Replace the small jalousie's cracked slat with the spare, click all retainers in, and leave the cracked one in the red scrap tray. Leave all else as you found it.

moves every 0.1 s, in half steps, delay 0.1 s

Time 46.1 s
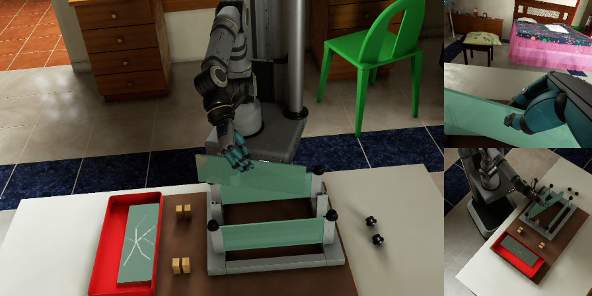C537 R508675460557580483476497403001t512532605i520545606m505546605e499633572

R551518504502456499500
R534534503502470499500
R517542501
R505534501
R500520500
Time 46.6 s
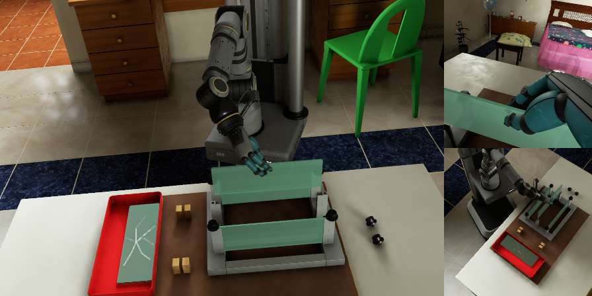C537 R514682460560580493492498400001t512532605i520545606m505546605e498634567

hold
hold
R498498501
hold
hold
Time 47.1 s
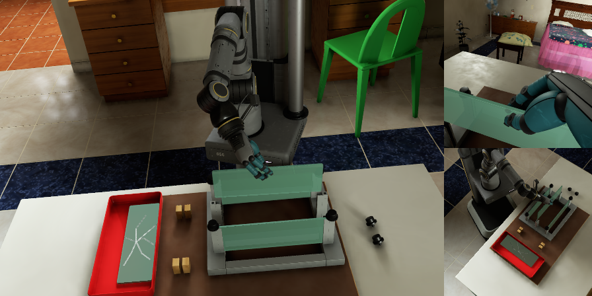C537 R514683461560580493492498400001t512532605i520545606m505546605e498634566

hold
R497504499501498497500
R499510498501496497500
R499516498
R500518500501498497500
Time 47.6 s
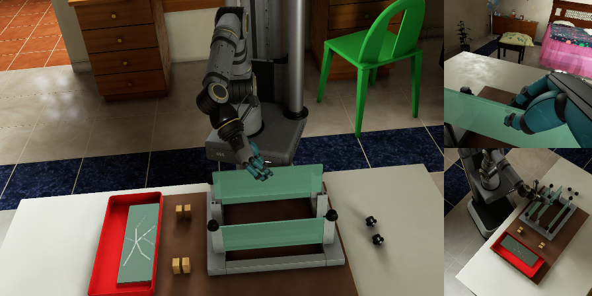C537 R514685460561579495494498400001t512532605i520545605m505546605e498634565

R498520501
R498522501
R497522499
R497520499
R497514499
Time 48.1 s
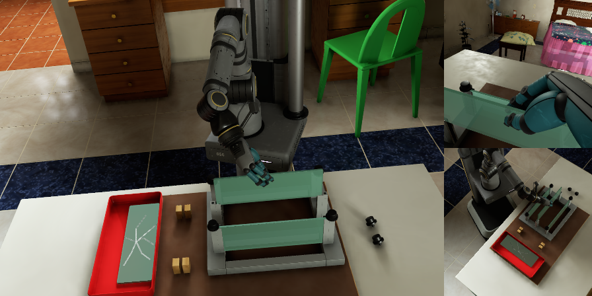C537 R514689460561579495493498400001t512532605i520545606m505546605e498635564

R498506501
hold
hold
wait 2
R498518501
R498538501
